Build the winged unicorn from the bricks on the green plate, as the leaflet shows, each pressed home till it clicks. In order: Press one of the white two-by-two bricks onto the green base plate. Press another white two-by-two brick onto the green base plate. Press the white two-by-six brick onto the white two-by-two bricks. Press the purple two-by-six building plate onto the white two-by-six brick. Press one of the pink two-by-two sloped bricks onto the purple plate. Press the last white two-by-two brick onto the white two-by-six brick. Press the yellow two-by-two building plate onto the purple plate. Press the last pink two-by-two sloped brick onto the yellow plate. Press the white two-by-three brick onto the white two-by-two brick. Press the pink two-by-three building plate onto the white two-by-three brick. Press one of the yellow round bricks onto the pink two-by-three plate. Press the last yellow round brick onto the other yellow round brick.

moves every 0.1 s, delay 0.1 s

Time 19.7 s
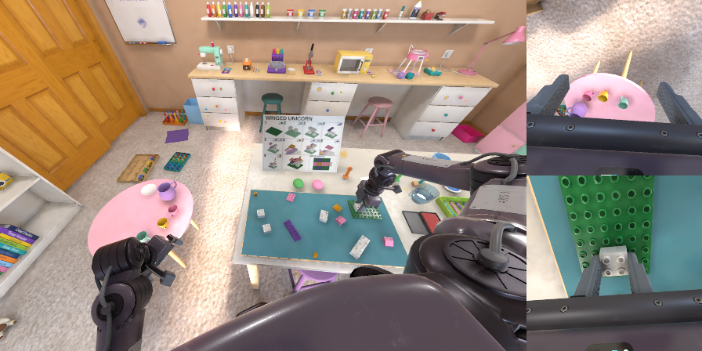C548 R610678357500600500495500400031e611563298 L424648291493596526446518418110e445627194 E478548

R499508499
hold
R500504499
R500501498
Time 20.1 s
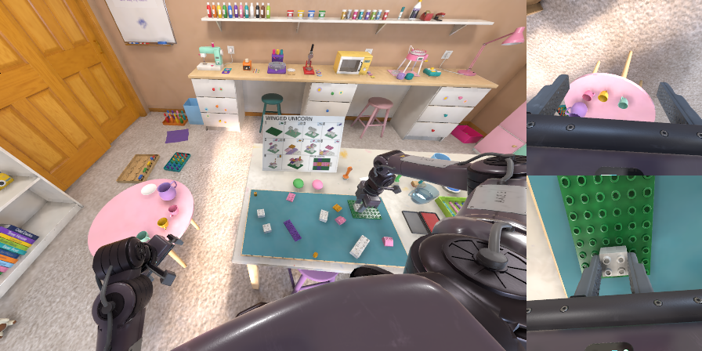C548 R610678358500600500495500400031e611563299 L424648291493596527446518418110e445627194 E478548

R499500498
hold
R499500499
hold
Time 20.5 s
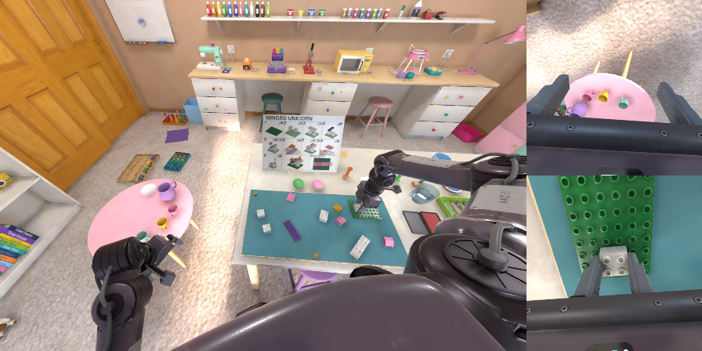C548 R610678357500600500495500400031e611563297 L424648291492596526446518418110e445627193 E478548

R499500499500499500514
hold
R499500499500500500500
hold
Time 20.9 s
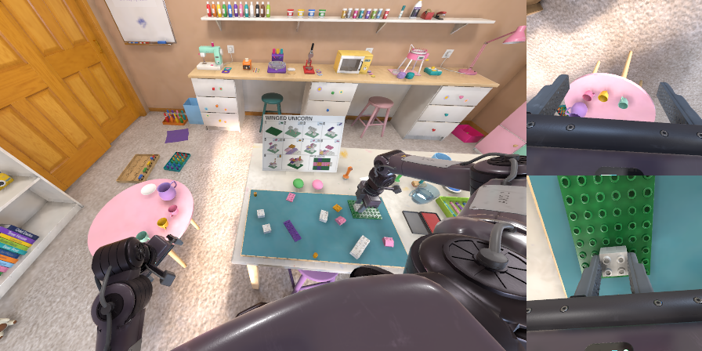C548 R610678357500600500495500400031e611563297 L424648291492596526446518418110e445627193 E478548

hold
hold
R500498498
R500492498
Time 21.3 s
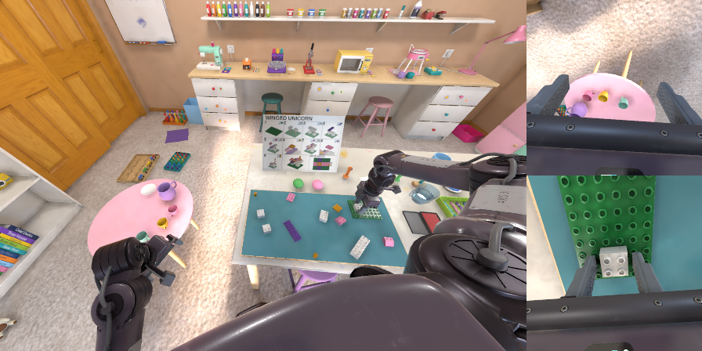C548 R610679356500600500495500400045e611563297 L424648291492596526446518418110e445627193 E478548

R499485499
R492479499
R484476498500499500500
R468478497500498500500
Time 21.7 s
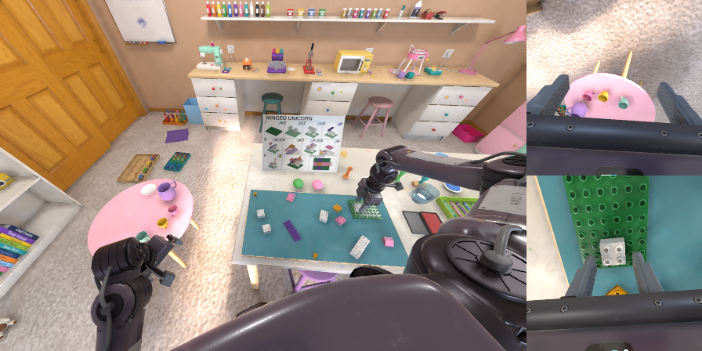C548 R606671356500600500496500400045e613560294 L424648291492596526446518418110e445627193 E478548

R455483495500497500500
R445488496500497500500
R442493496500497500500
R440496495500496500500
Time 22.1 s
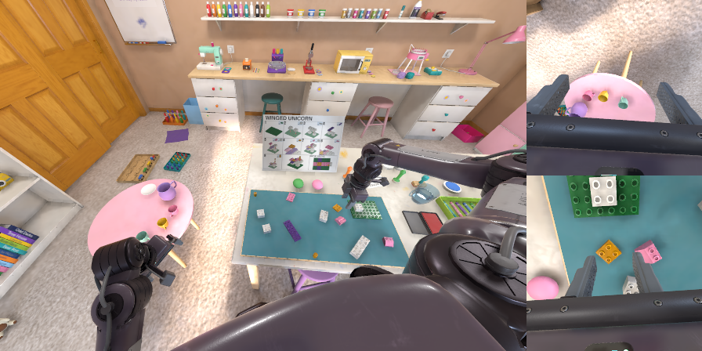C548 R584665355500600500500500400045e612560296 L424648291492596526446518418110e445627193 E478548

R440497494500496500500e484504521
R440498495500497500500e480504524
R440499496500497500500
R441501494499497500500
